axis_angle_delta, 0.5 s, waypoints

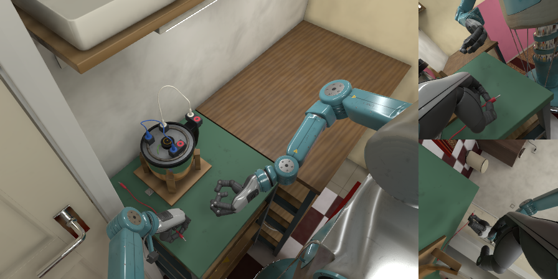R 434 101 127, 88 41 -24, -42 91 0, 13, tips 17 27 106, 17 67 108, 6 43 74. L 447 224 32, -18 -2 -98, 2 100 -2, 0, tips 18 -37 106, 19 -53 108, 6 -43 64. Base. Camera 180 386 911, 40 -44 -80, -73 -68 0

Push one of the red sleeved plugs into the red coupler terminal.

right position: 0.0 0.0 0.0; rotation: 0.00 -0.21 0.98 0.1; gripper: 1.3; thumb: 0.0 0.0 0.0; index: 0.0 0.0 0.0; middle: 0.0 0.0 0.0
left position: -0.2 -0.4 9.6; rotation: -0.23 -0.88 -0.41 20.1; gripper: 0.0; thumb: 0.2 -1.2 -0.7; index: 0.3 1.2 -0.9; middle: 0.0 -0.2 -0.1
base: 0.0 0.0 0.0
